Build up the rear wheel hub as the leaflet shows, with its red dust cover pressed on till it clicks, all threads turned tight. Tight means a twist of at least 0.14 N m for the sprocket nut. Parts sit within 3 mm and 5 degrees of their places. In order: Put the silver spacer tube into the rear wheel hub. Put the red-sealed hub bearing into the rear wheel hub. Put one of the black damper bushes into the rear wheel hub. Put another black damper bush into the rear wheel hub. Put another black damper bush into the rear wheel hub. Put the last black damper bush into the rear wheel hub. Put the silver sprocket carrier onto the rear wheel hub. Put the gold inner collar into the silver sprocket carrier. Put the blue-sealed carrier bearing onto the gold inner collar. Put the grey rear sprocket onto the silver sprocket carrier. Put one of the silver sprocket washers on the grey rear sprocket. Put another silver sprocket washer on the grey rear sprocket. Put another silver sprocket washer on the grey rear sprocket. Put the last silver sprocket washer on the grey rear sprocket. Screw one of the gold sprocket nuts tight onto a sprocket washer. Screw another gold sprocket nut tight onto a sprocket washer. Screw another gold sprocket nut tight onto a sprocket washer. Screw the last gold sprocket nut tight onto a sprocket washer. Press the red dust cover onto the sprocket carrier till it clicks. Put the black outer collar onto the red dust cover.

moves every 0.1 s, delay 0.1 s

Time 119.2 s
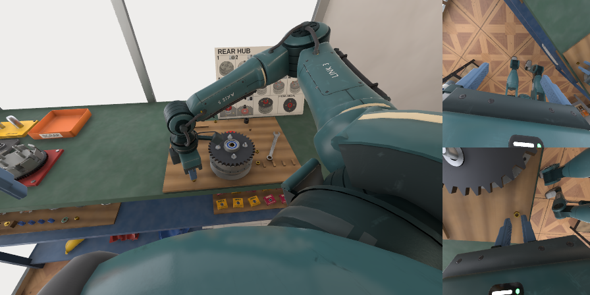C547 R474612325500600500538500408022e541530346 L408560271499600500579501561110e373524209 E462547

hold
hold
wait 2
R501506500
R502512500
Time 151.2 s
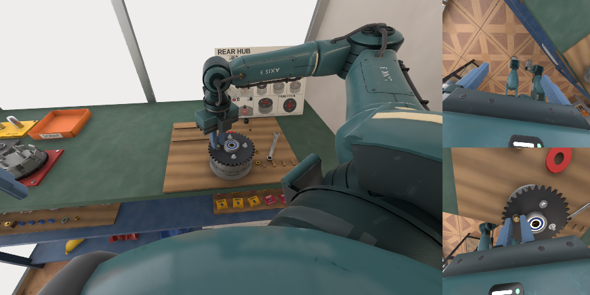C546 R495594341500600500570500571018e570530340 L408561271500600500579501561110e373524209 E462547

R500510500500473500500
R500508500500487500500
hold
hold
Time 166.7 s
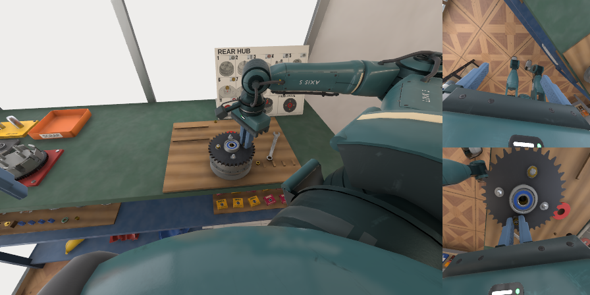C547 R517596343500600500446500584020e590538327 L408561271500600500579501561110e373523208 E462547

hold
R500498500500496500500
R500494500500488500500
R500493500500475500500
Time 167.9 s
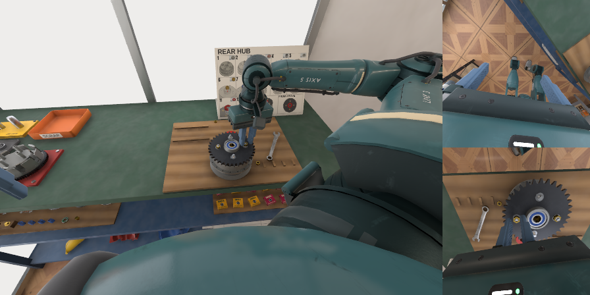C547 R518594343500600500412500452018e591538327 L408561271500600500579501561110e373523208 E462547

R500500500500444500500
R500501500500443500500
R500500500500443500500
R500500500500444500500
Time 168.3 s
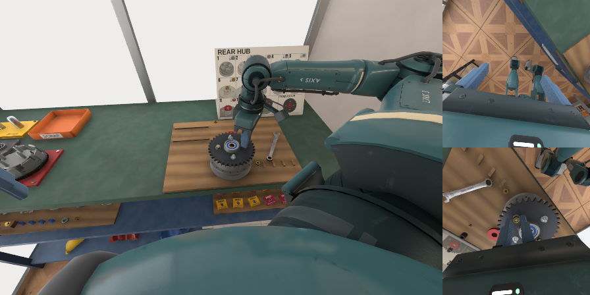C547 R518595343500600500475500403018e590538327 L408561271500600500579501561110e373524208 E462547

R500500500500444500500
R500500500500443500500e501497499 Le500501500
R500500500500443500500
R500499500500443501500
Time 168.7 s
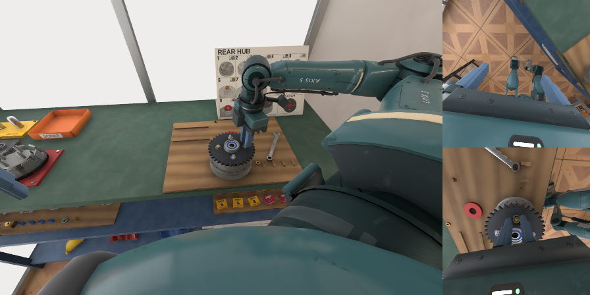C547 R518594343500600500554500416018e590538327 L408561271500600500579501561110e373524208 E462547

R500500500500443500500
R500500500500444500500
R500500500500442500500
R500500500500443500500
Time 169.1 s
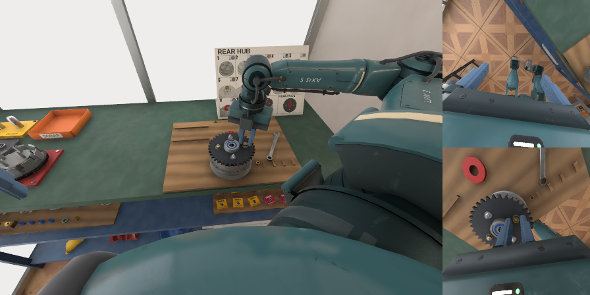C547 R517594343500600500599500483018e591538327 L408561271500600500579501561110e373524208 E462547

R500500500500444500500
R500500500500444500500
R500500500500443500500e499497500
R500502500500451500500
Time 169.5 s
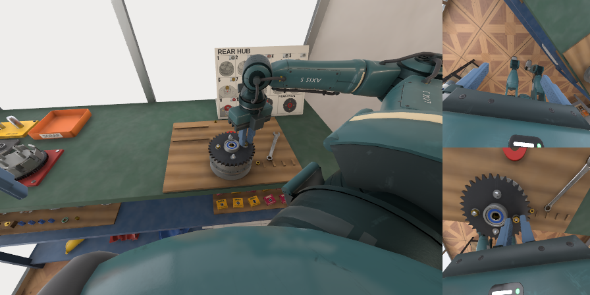C547 R518594343500600500579500561018e591538327 L408561271500600500579501561110e373523208 E462547

R500506500500466500500
R500507500500481500500
R500504500500492500500
hold
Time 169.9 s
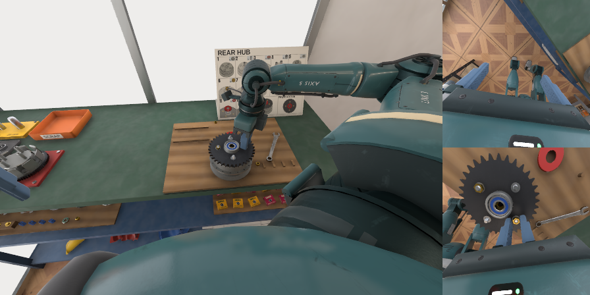C547 R518597343500600500546500589018e591539327 L408562271500600500579501561110e373524208 E462547

hold
R500499500500500500482
hold
hold
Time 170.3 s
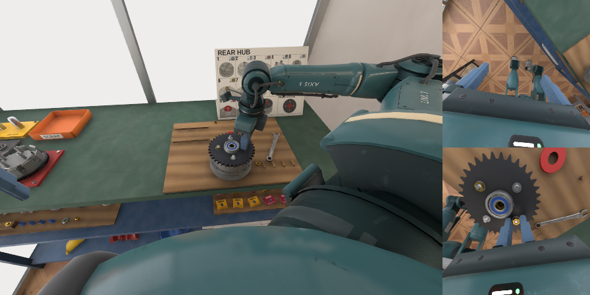C547 R518597343500600500545500589013e591539327 L408562271500600500579501561110e373524208 E462547

R500500500
R500500500501504500500
R500500500500523500500
R500500500500543500500
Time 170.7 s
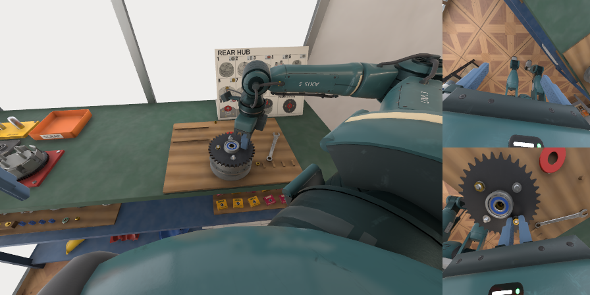C547 R518597343500600500550500586012e591539327 L408562271500600500579501561110e373524208 E462547

R500500500500553500500
R500500500500555500500
R500500500500556500500
R500500500500556500500
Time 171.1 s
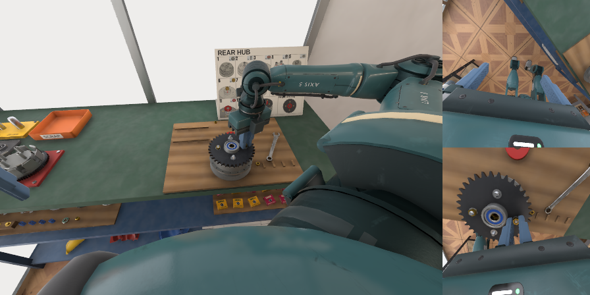C546 R518597343500600500596500529012e591539327 L408562271500600500579501561110e373524208 E462547

R500500500500556500500
R500500500500555500500e499497500 Le501500500
R500500500500555500500
R500500500500555500500
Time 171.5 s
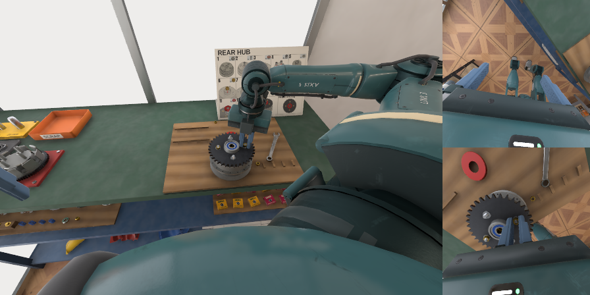C546 R517597343500600500587500450012e590538327 L408561271500600500579501561110e373523208 E462547

R500500500500555500500
R500500500500555500500
R500500500500556500500
R500500500500556500500
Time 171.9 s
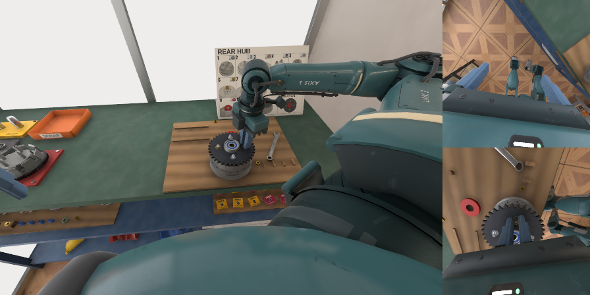C547 R517597343500600500524500403012e590538327 L408561271500600500579501561110e373523208 E462547

R500500500500555500500
R501500500500556500500
R500500500500555500500e500498499
R500500500500555500500 Le499503500
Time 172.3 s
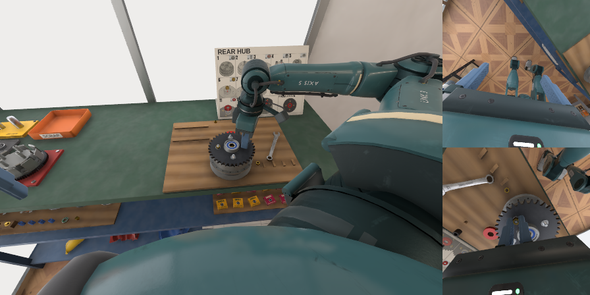C547 R518597343500600500447500415012e590539327 L408561271500600500579501561110e373523208 E462547

R500500500500556500500
R500500500500555500500
R500500500500556500500
R500500500500555500500e501497499 Le500500500
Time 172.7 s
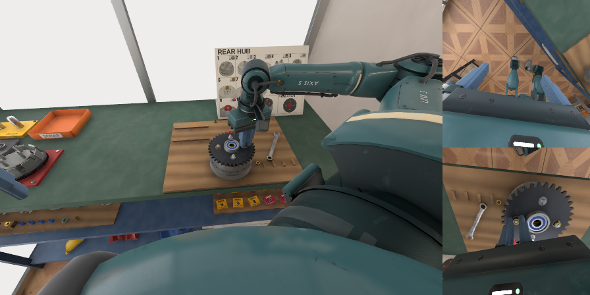C547 R517597343500600500402500480012e590539327 L408561271500600499579501561110e373524209 E462547

R500500500500555500500
R500500500500555500500
R500500500500556500500
R500500500500552500500
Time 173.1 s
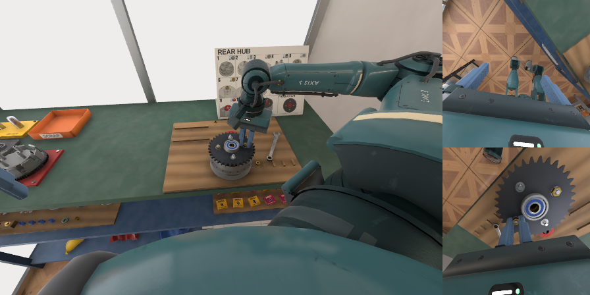C547 R517597343500600500418500557012e590538327 L408561271500600500579501561110e373524209 E462547

R500500500500533500500
hold
hold
hold
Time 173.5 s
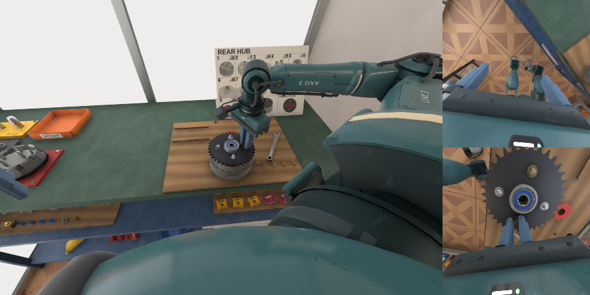C547 R518597343500600500446500584012e590539327 L408561271500600500579501561110e373524209 E462547

R500500500500500500510
R500500500500500500506
hold
hold
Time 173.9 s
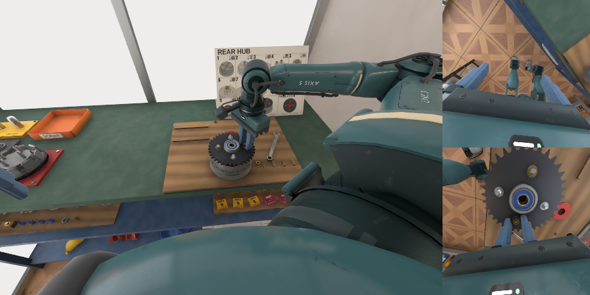C547 R518597343500600500446500584018e591539327 L408561271500600500579501561110e373524209 E462547

R500498500500496500500
R500493500500488500500
R500492500500475500500
R500496500500458500500
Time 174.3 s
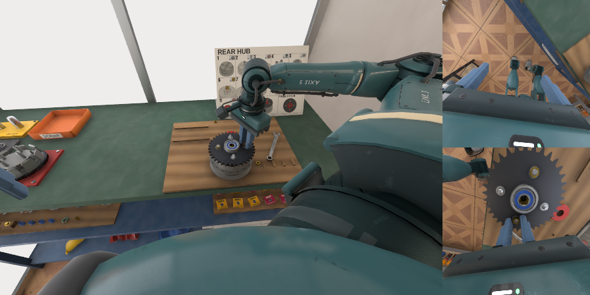C547 R518595343500600500436500577018e591538327 L408561271500600500579501561110e373524209 E462547

R500500500500447500500
R500500500500443500500
R500500500500444500500e500497500 Le500501500
R500500500500443500500
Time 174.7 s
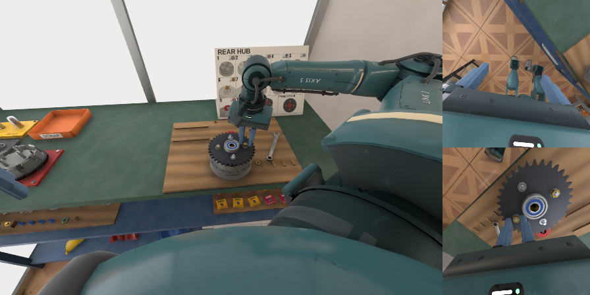C547 R518594343500600500401500512018e590538327 L408561271500600500579501561110e373524209 E462547

R499499500500444501500
R500500500500443500500
R500500500500443500500
R500500500500443500500
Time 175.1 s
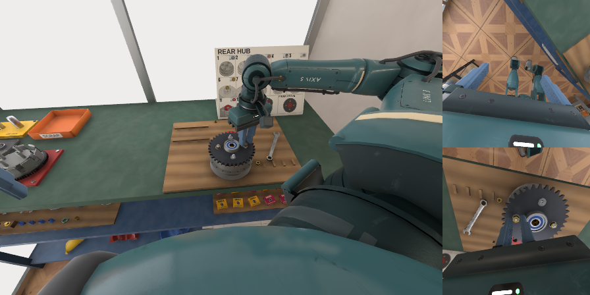C547 R518594343500600500423500436018e590538327 L408561271500600500579501561110e373524209 E462547

R500500500500443500500
R500500500500443500500
R500500500500444501500e501498498
R500501500500444500500
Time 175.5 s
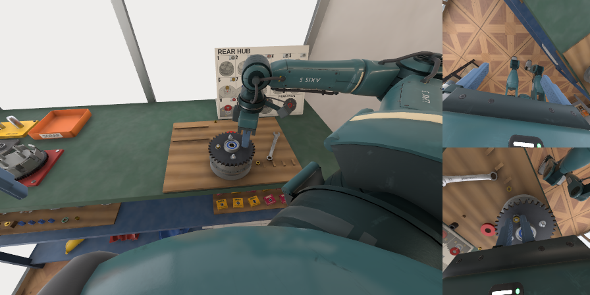C547 R517594343500600500495500400018e590538327 L408561271500600500579501561110e373524209 E462547

R500500500500443500500
R500500500500443500500
R500500500500442500500
R500500500500443500500
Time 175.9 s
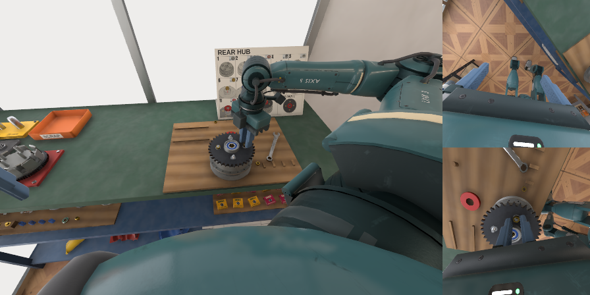C547 R518595343500600500570500429018e591539327 L408561271500600500579501561110e373524209 E462547

R500500500500443500500
R500500500500444500500
R500500500500443500500e500497500 Le501500500
R500500500500444500500
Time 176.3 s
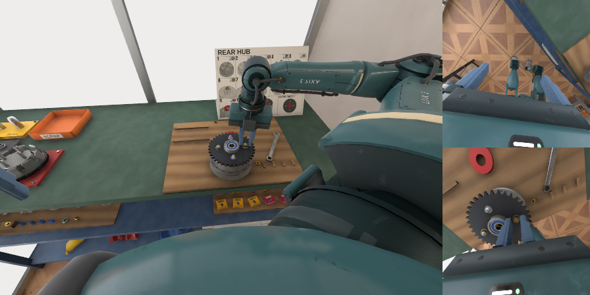C546 R518595343500600500600500503018e591539327 L408561271500600500579501561110e373524209 E462547

R500499500500443500500
R501500500500443500500
R500503500500451500500
R500506500500465500500
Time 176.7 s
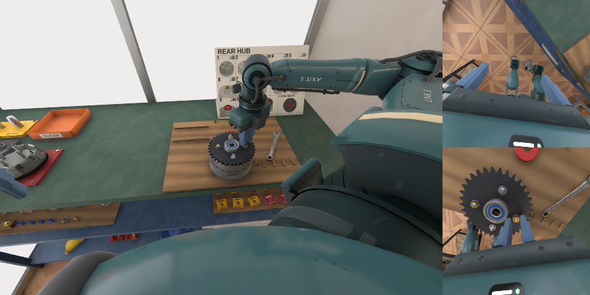C547 R518594343500600500566500575018e591538327 L408560271500600500579501561110e373523209 E462547

R500507500500481500500
R500504500500492500500
hold
hold
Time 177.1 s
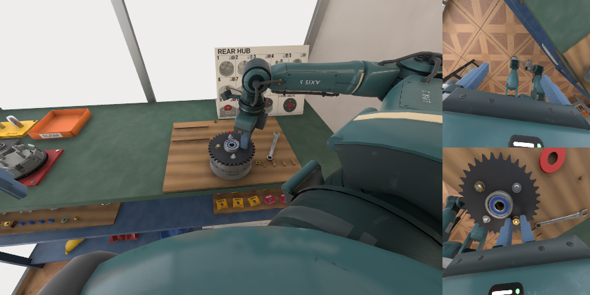C547 R517596343500600500545500589018e591538327 L408560271500600500579501561110e373523209 E462547

R500500500500500500482
hold
hold
hold
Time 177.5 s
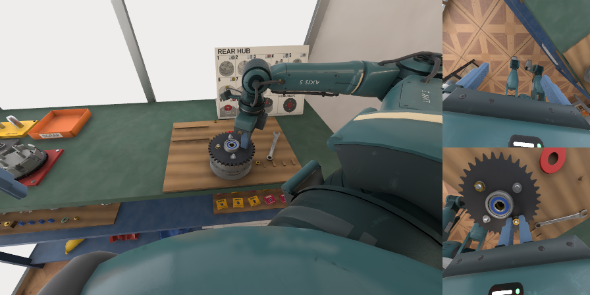C547 R517596343500600500545500589012e591538327 L408560271500600500579501561110e373524209 E462547

R500500500500504500500
R500500500500523500500
R500500500500543500500
R500500500500553500500
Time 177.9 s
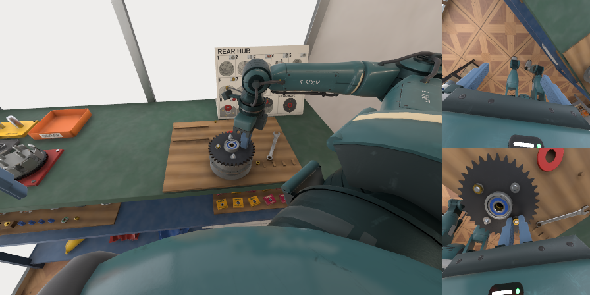C547 R517596343500600500563500577012e591538327 L408560271500600500579501561110e373523209 E462547

R500500500500555500500
R500500500500556500500e500498499
R500500500500555500500
R500500500500555500500
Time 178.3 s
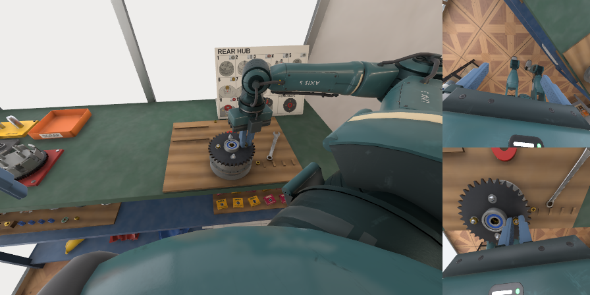C547 R518597343500600500600500508012e591539327 L408561271500600500579501561110e373524208 E462547

R500500500500556500500
R500500500500555500500
R500500500500555500500
R500500500500556500500
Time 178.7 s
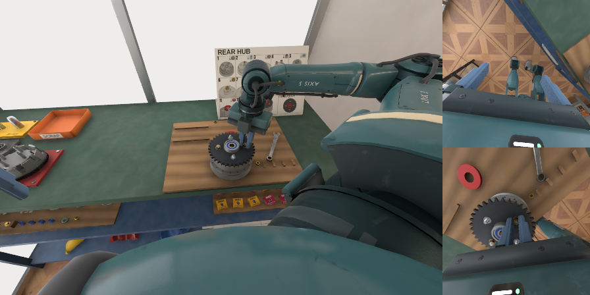C547 R517597343500600500575500434012e590539327 L408561271500600500579501561110e373524208 E462547

R500500500500555500500e500497500 Le500500499
R500500500500555500500
R500500500500555500500
R500500500500556500500
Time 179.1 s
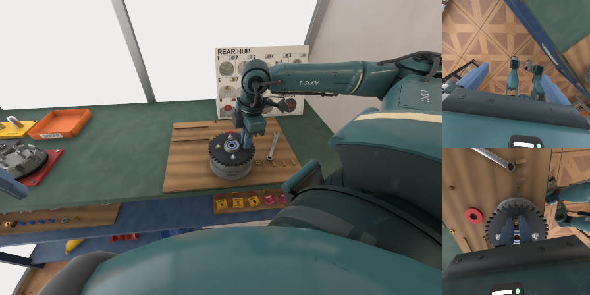C546 R517597343500600500504500400012e590538327 L408561271500600500579501561110e373523208 E462547

R500500500500555500500
R500500500500556500500
R500500500500556500500
R500500500500556500500
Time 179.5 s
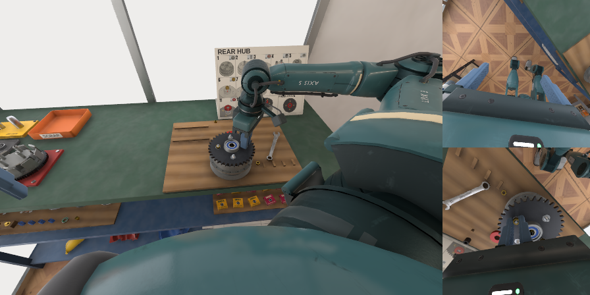C547 R517597343500600500431500427012e590539327 L408561271500600500579501561110e373523208 E462547

R500500500500556500500
R500500500500556500500e500498499
R500500500500556500500
R500500500500555500500
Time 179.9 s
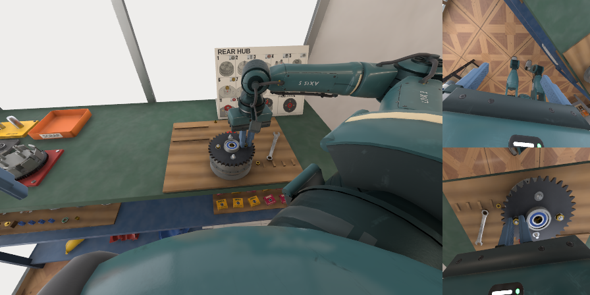C547 R518597343500600500400500500012e590539327 L408561271500600500579501561110e373524208 E462547

R500500500500555500500
R500500500500555500500
R500500500500552500500
R500500500500533500500
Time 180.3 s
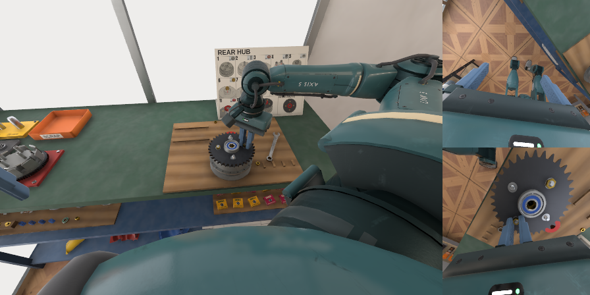C547 R518597343500600500430500571012e590539327 L408561271500600500579501561110e373524208 E462547

R500500500500513500500
hold
hold
R500500500500500500510
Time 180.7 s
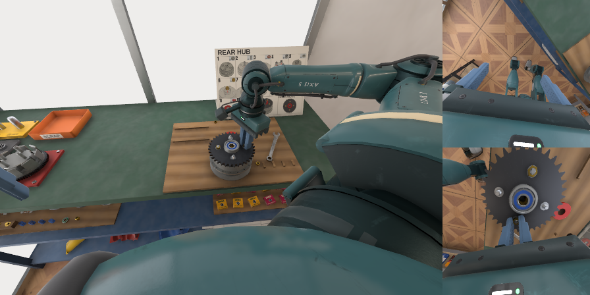C547 R518597343500600500446500584012e591539327 L408561271500600500579501561110e373524208 E462547

R500500500500500500506
hold
hold
R500499500500498500500
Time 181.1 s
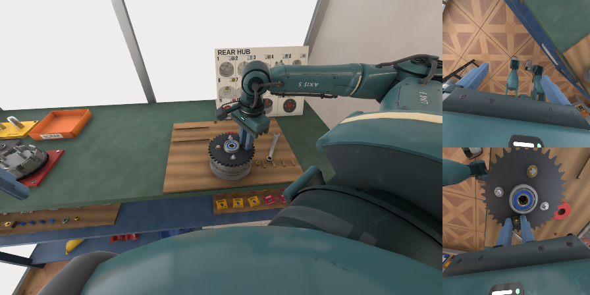C547 R518597343500600500446500584018e590539327 L408561271500600500579501561110e373524208 E462547

R500495500500492500500
R500492500500483500500
R500493500500467500500
R500497500500452500500
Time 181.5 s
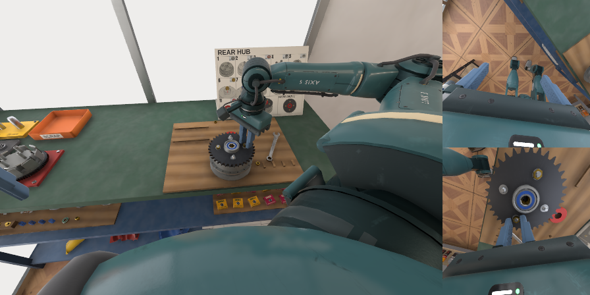C546 R518595343500600500426500567018e591539327 L408561271500600500579501561110e373524208 E462547

R500500500500444500500
R500501500500443500500
R500500500500443500500
R500500500500444500500
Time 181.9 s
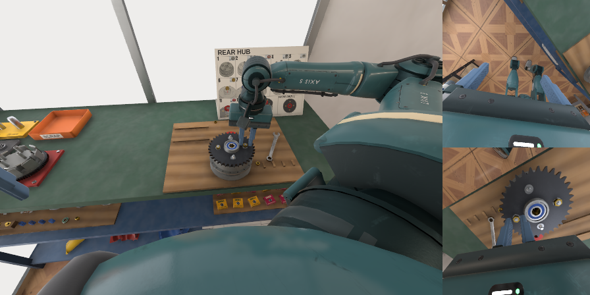C547 R518595343500600500400500492018e590540327 L408561271500600500579501561110e373524208 E462547

R500500500500443500500
R500500500500444500500
R500500500500443500500
R500500500500443500500e501497499 Le500500500
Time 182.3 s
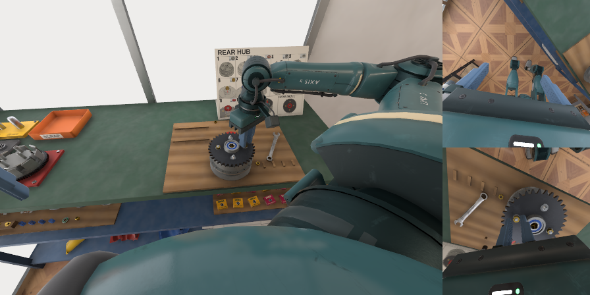C547 R518595343501600500438500422018e590540327 L408561271500600500579501561110e373524208 E462547

R500500500500443500500
R500500500500443501500
R500500500500443500500
R500500500500443500500
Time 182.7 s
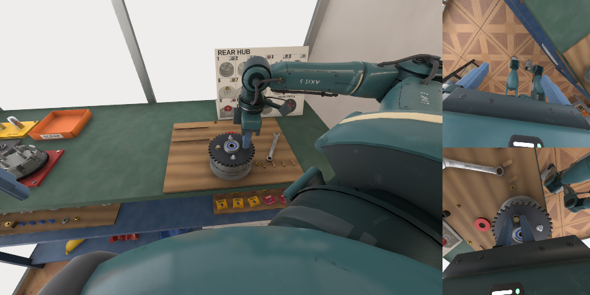C547 R518595343500600500516500401018e591539327 L408561271500600500579501561110e373524208 E462547

R500500500500443500500
R500500500500443500500
R500500500500443500500
R500500500500442500500
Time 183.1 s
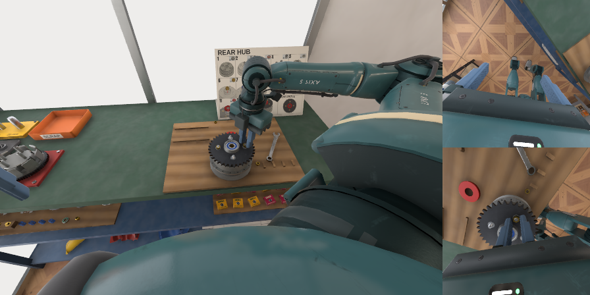C546 R518595343500600500584500445018e591540327 L408561271500600500579501561110e373524208 E462547

R500500500500444500500
R500500500500444500500e500497500 Le500501500
R500500500500443500500
R500500501500443500500
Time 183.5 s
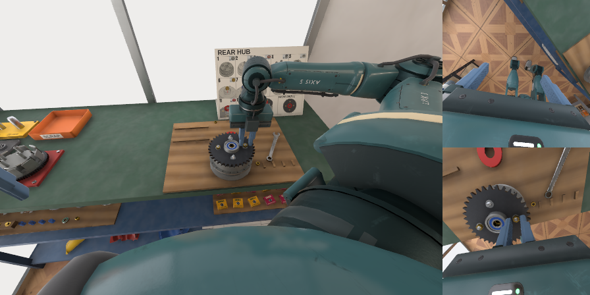C547 R517595343500600500597500524018e591539327 L408561271500600500579501561110e373524208 E462547

R500500500500443500500
R500501500500446500500
R500505499500458500500
R500509500500473500500
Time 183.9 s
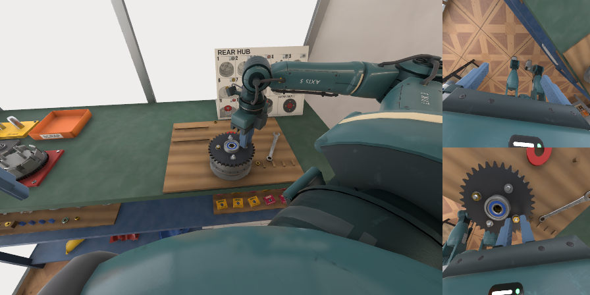C546 R518596343500600500556500583018e591540327 L408561271500600500579501561110e373524208 E462547

R500507500500487500500
hold
hold
R500499500500500500482
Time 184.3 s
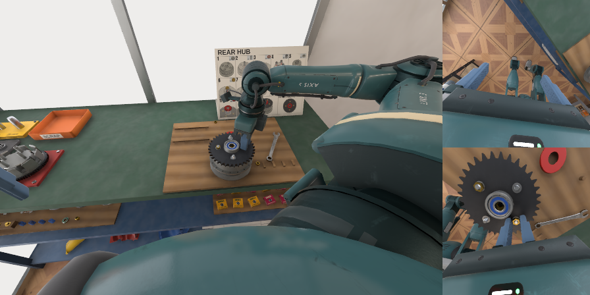C546 R518598343500600500546500589018e591540327 L408561271500600500579501561110e373524208 E462547

hold
hold
R500500500
R500500500500504500500
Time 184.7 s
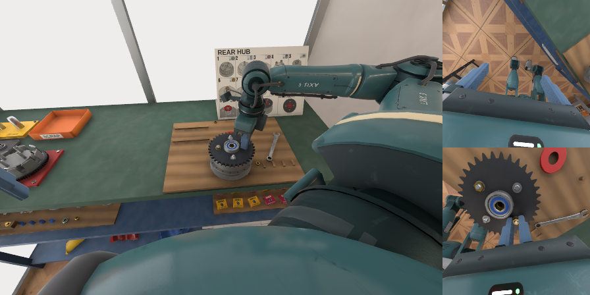C547 R518597343500600500545500589012e591540327 L408561271500600500579501561110e373524208 E462547

R500500500500523500500
R500500500500543500500
R500500500500553500500
R500500500500555500500
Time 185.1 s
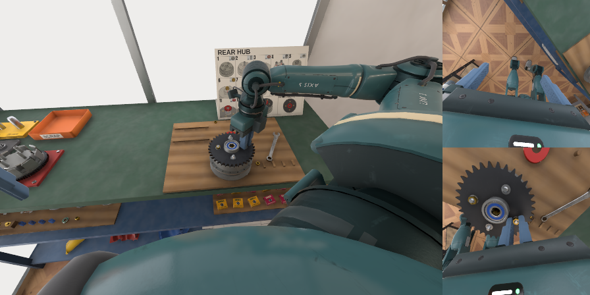C547 R518597343500600500584500555012e591540327 L408561271500600500579501561110e373524208 E462547

R500500500500555500500
R500500500500555500500e499497500 Le500500500
R500500500500555500500
R500500500500556500500
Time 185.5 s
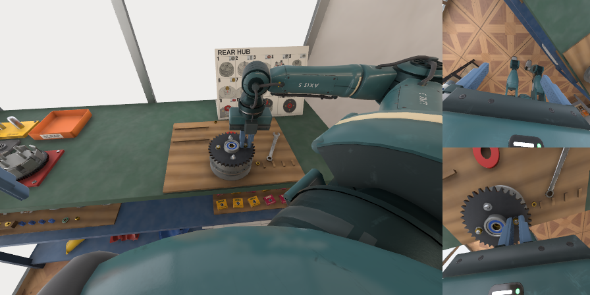C546 R518598343500600500598500479012e591540327 L408561271500600500579501561110e373524208 E462547

R500500500500556500500
R500500500500555500500
R500500500500555500500
R500500500500555500500
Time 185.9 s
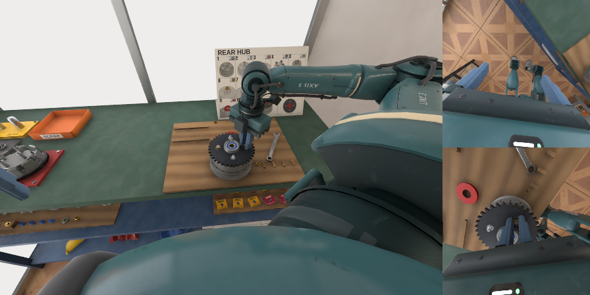C547 R517598343500600500552500415012e591540327 L408561271500600500579501561110e373524208 E462547

R500500500500555500500
R500500500500555500500
R500500500500556500500
R500500500500556500500e500497500 Le500501500
